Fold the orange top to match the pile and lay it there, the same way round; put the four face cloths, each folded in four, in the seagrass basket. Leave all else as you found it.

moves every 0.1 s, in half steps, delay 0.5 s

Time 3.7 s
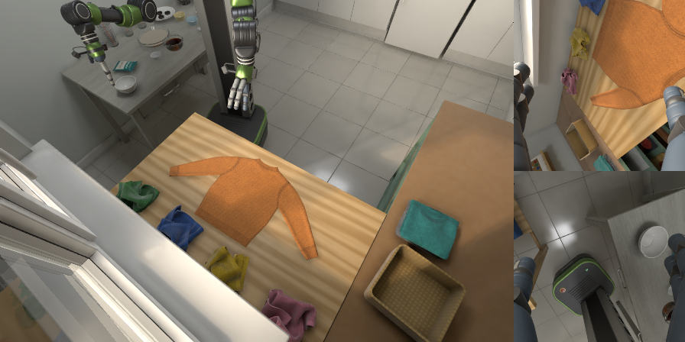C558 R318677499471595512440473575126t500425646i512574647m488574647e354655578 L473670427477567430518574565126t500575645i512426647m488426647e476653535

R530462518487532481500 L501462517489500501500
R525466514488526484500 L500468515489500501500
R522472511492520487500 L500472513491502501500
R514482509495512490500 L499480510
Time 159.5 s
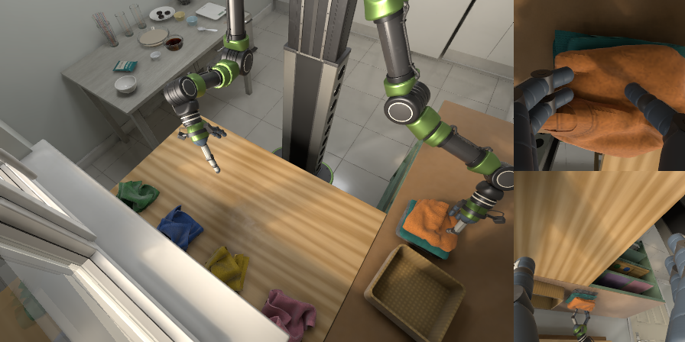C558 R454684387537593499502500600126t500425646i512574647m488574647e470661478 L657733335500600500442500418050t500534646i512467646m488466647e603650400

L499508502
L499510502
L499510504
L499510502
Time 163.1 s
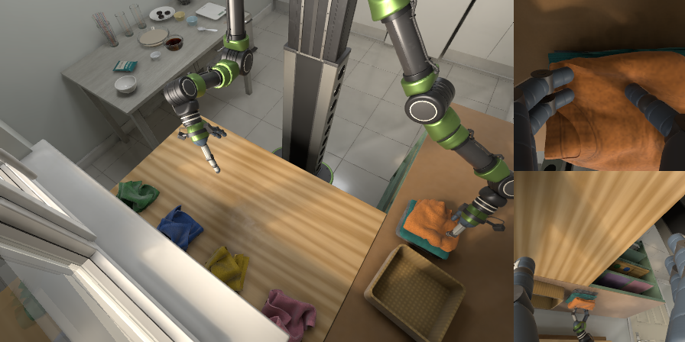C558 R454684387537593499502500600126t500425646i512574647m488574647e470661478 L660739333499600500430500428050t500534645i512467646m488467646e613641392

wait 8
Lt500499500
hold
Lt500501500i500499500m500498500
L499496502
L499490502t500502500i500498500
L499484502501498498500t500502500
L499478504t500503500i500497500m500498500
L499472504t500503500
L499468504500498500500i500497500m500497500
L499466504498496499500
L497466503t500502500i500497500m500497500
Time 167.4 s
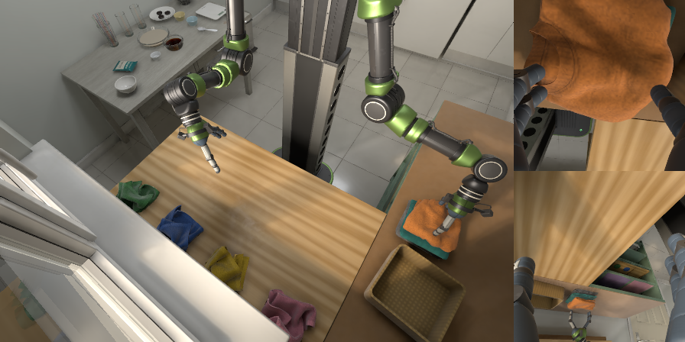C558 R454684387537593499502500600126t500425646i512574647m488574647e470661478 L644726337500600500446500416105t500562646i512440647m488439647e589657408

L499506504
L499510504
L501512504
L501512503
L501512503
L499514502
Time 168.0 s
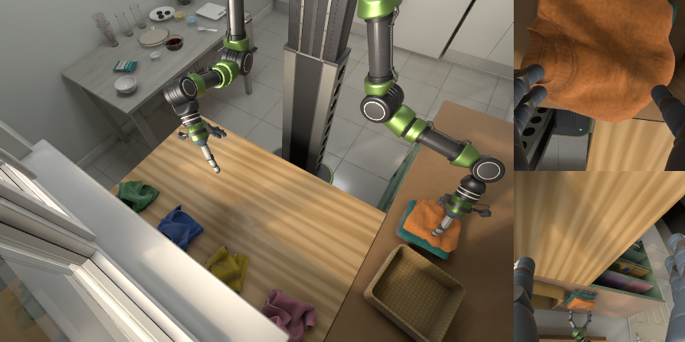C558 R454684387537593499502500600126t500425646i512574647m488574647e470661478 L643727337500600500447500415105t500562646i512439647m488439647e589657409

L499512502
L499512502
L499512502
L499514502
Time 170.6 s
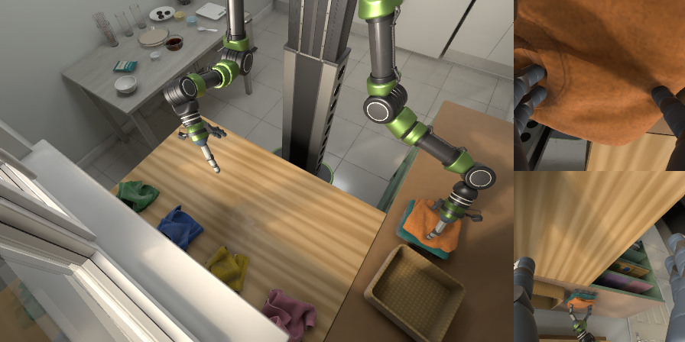C558 R454684387537593499502500600126t500425646i512574647m488574647e470661478 L643736337500600500447500415106t500562645i512439647m488439646e591656407

L499446502500504500500
L499442502499504497500t500502500i500498500m500499500
L497440503495504494500t500502499
L495442503492506491500t500503499i500497500m500497500
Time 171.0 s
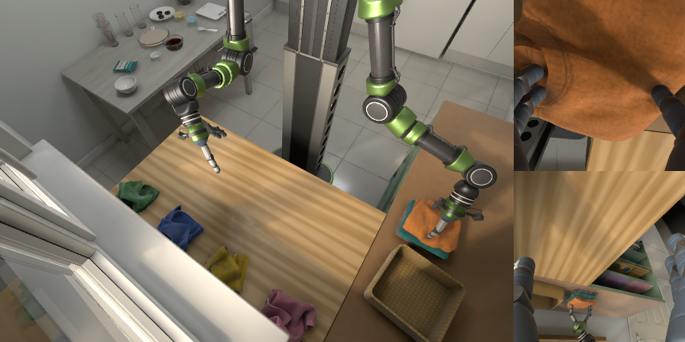C558 R454684387537593500502500600126t500425646i512574647m488574647e470661478 L643734337500600500447500415106t500562646i512438647m488438647e590656407

L492442500491506489500
L488444498490506486500t500504500i500497500m500497500
L484446497488506484500t500503500
L482448497488506484500t500504500i500497500m500497500
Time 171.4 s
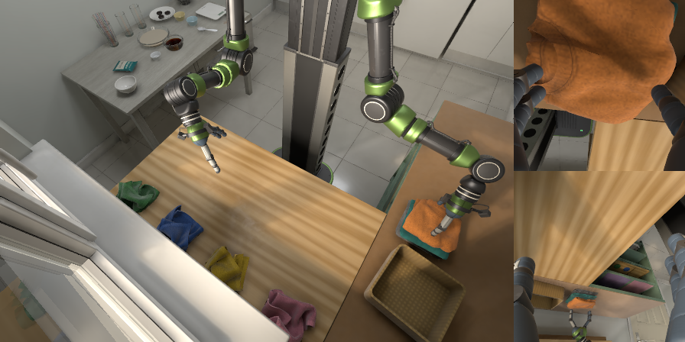C558 R454684387537593499502500600126t500425646i512574647m488574647e470661478 L643726337501600500445500416108t500563646i512438647m488438647e589657409

L481448494488508484500t500502500
L481450494488508484500t500503500i500497500m500497500
L480450491486508483500
L479452493486506483500t500502500i500498500m500497500
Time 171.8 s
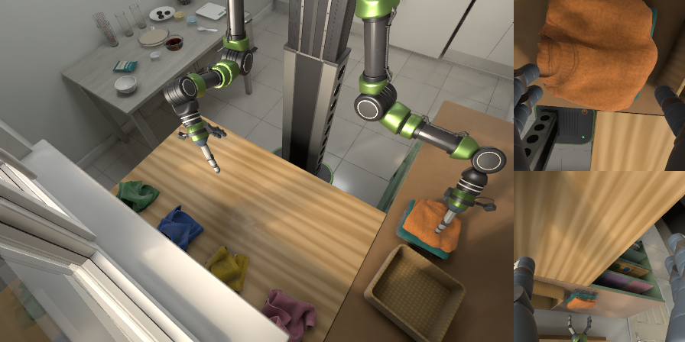C558 R454684387537593499502500600126t500425646i512574647m488574647e470661478 L642717336508600494443500418115t500566645i512434647m488435647e585658412

L477452493486506483500
L475454494488506484500t500502500i500498500m500498500
L473454492488506486500
L471454491486506485500t500502500i500498500m500499500
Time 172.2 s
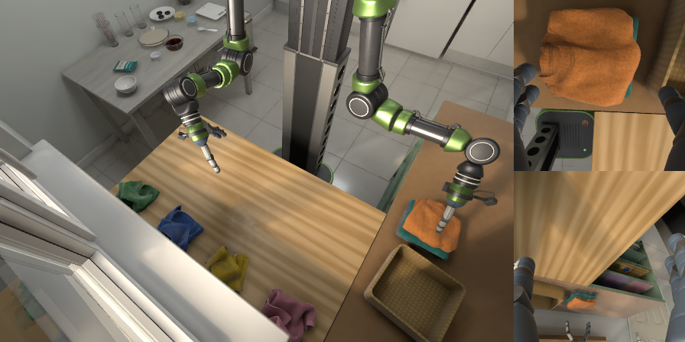C558 R454684387537593500502500600126t500425646i512574647m488574647e470661478 L639708335517598487439500421122t500570645i512431647m488431646e580660416

L469456490486508485500
L469460490486508485500t500502500i500499500m500499500
L471464491488506486500t500501500m500499500
L473470492491504489500t500501500i500499500m500499500
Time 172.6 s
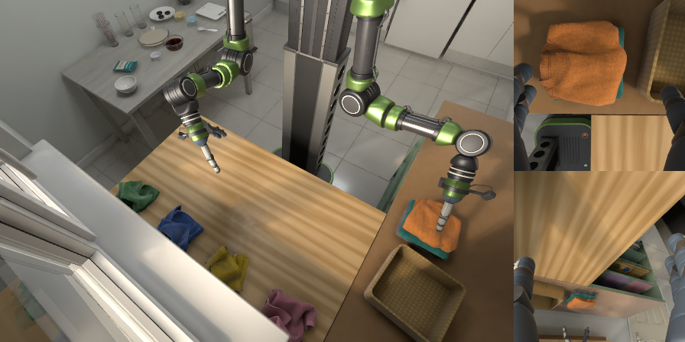C558 R454684387537593499502500600126t500425646i512574647m488574647e470661478 L636701333525594479436500423126t500572645i512429646m488428646e575661420

L478476495492504491500
L484482497
L492490500497502497500
hold
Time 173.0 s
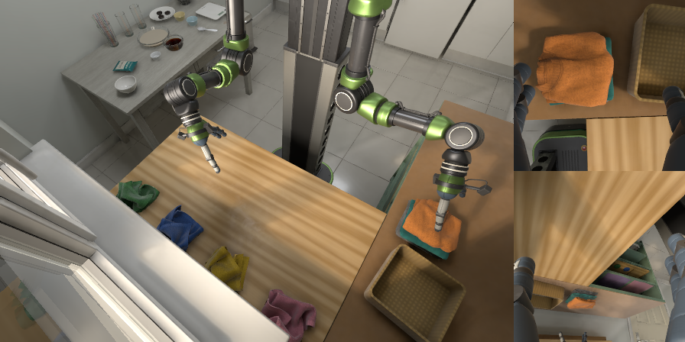C558 R454684387537593499502500600126t500425646i512574647m488574647e470661478 L631693331532590471433500426126t500575645i512427646m488427646e570662424

L499498502
hold
hold
R496500501497498501500 L493498496498502499500
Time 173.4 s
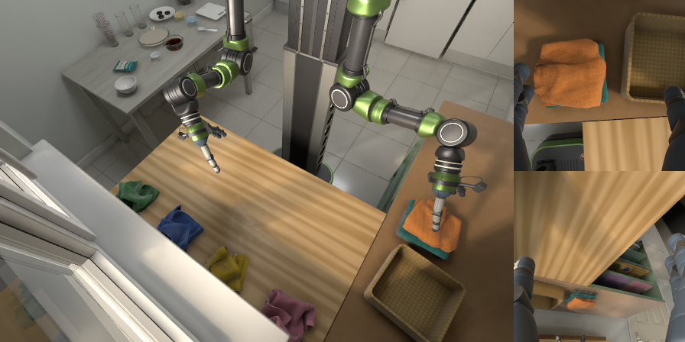C558 R454684387537593499502500600126t500425646i512574647m488574647e470661478 L627690329536587466432500427126t500575645i512426646m488426646e568662427

R490500499496498505500 L485496487498504499500
R482502497495496509500 L477496478498508499500
R478502495494496511500 L471494472498510499500
R472502495492496512500 L465494466497512497500
R468502494491494514500 L456494461497512497500
R463504492491494516500 L449492457497514497500
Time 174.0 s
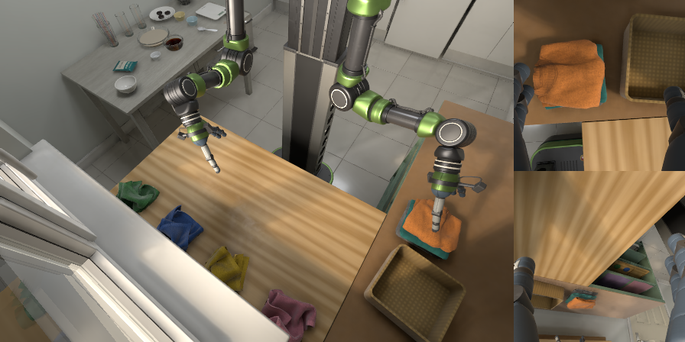C558 R454684387537593499502500600126t500425646i512574647m488574647e470661478 L627689329536587466431500427126t500575645i512426646m488426646e568662427

R459504491490492518500 L442490452497516497500
R455502490490492520500 L434490450497518497500
R455502490490492520500 L428490448495518496500
R455500490491492522500 L426490449495520496500
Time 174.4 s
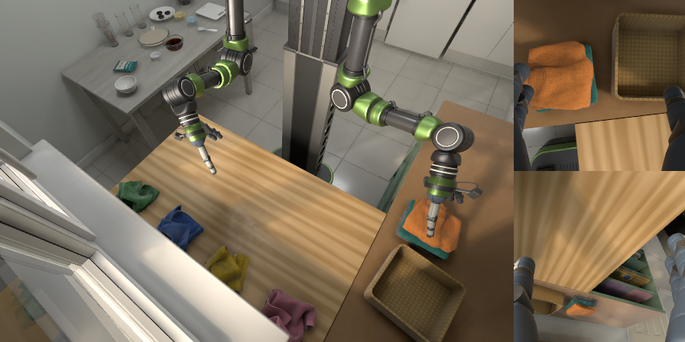C558 R450685385531595497499504600126t500425646i512574647m488574647e469661478 L622689323535586463427500431126t500575645i512426646m488426646e568662426

R453500489491492522500 L423490451494520498500
R452500491491492522500 L422488455494520498500
R452500491491492522500 L419488458494518498500
R452498491491492522500 L416488459494518498500
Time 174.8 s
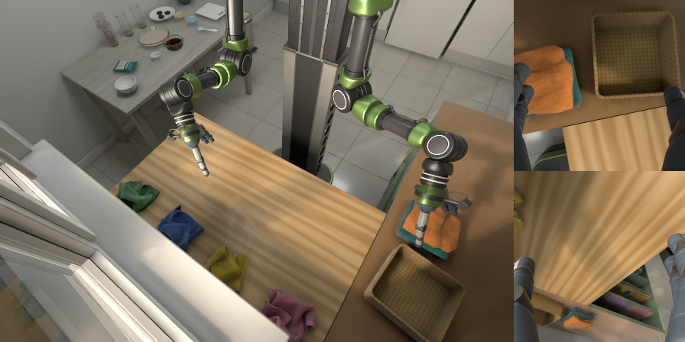C558 R443686383521597493494509599126t500425646i512574647m488574647e469660477 L612688315533585458421501438126t500575645i512426646m488426646e569662424

R452496491491492522500 L413488462494520498500
R450494493491492522500 L411488464494520498500
R450494493493492523500 L410488467496520499500
R452494493493492523500 L409488469496520499500
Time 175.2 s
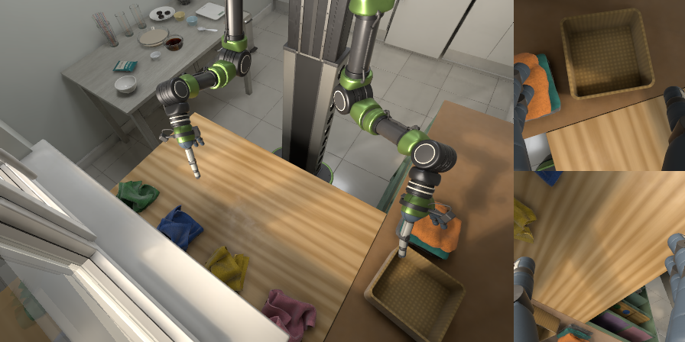C558 R435686381509599488488513598126t500425646i512574647m488574647e468660477 L599686306530583453415501447126t500575645i512426646m488426646e569661421

R452494493493494523500 L406488473494520498500
R452494493492494525500 L405488474494520498500
R451492495494494525500 L402486478494518498500
R451490495494492525500 L401486481494518498500
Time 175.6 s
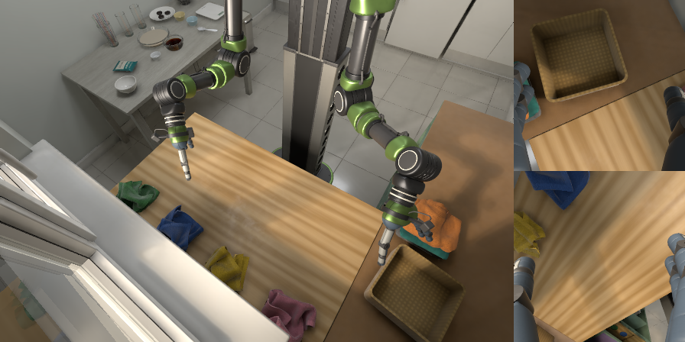C558 R426686379497599484482516597126t500425646i512574647m488574647e467660476 L584684299526581447410501457126t500575645i512426646m488426646e569661419

R451490497495492523500 L400488485494520498500
R451488497495492523500 L397488488494520500500
R451488497495494523500 L396486490494520500500
R453486498496494526500 L395486494494520500500
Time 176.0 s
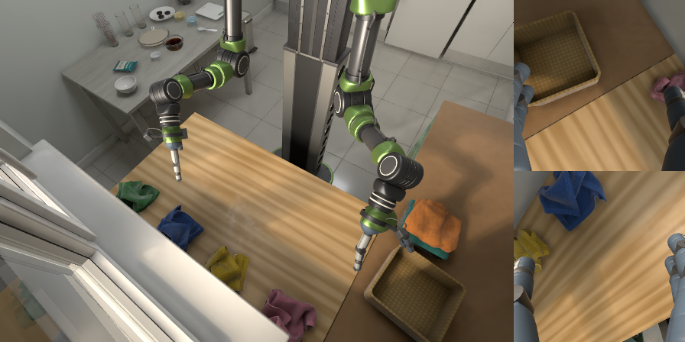C558 R418685378485597480476516596126t500425646i512574647m488574647e466660476 L569683294521579443406501467126t500575645i512426646m488426646e568661416

R453486498496494526500 L396486499496520501500
R453484498496494526500 L394486502496520501500
R453484498497494524500 L394484504496520501500
R453484498499494525500 L393484508494520500500
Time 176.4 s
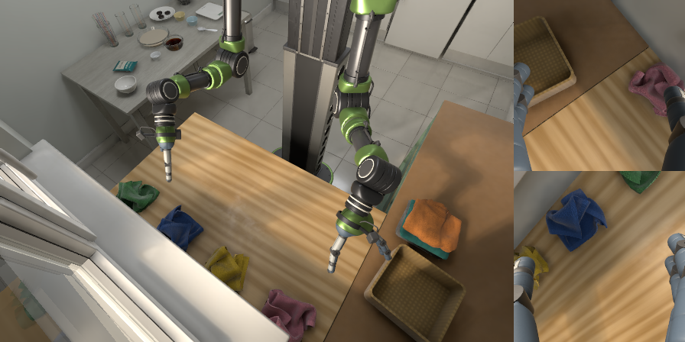C558 R409683377473593476469515594126t500425646i512574647m488574647e465660475 L552681291515577438403501477126t500575645i512426646m488426646e566661414

R454484500499494525500 L393486513494520500500
R454482500499494525500 L394486517494518500500
R458482501499494525500 L398486518493518502500
R460482502499494523500 L404486520495518503500
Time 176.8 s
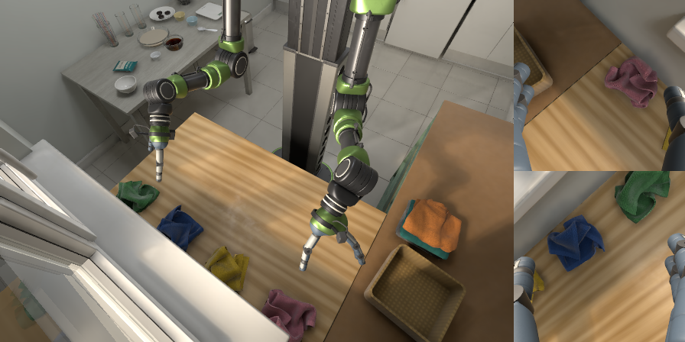C558 R401681376460588473464512592126t500425646i512574647m488574647e464660475 L534679291508575435401501488126t500575645i512426646m488426646e564660411

R466484502500496521500 L412488520496516501500
R468484502498496518500 L422488522496514501500
R474486502499498516500 L433490521496512501500
R478488504500498515500 L446490519497510501500
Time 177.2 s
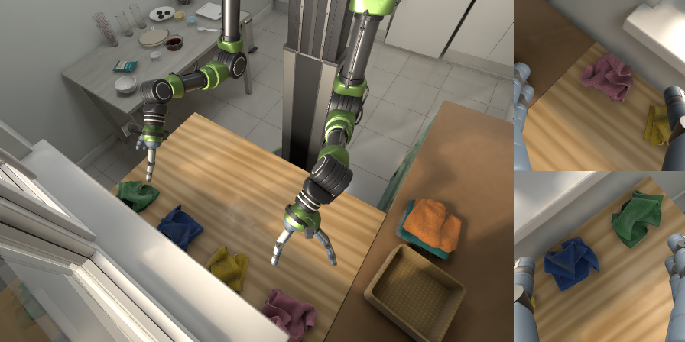C558 R393678375450581471459507591126t500425646i512574647m488574647e463659474 L516676292501573432400501499126t500575645i512426646m488426646e560660409

R485490502501498511500 L457492516497510501500
R489492501500498508500 L474494511
R496496501
hold
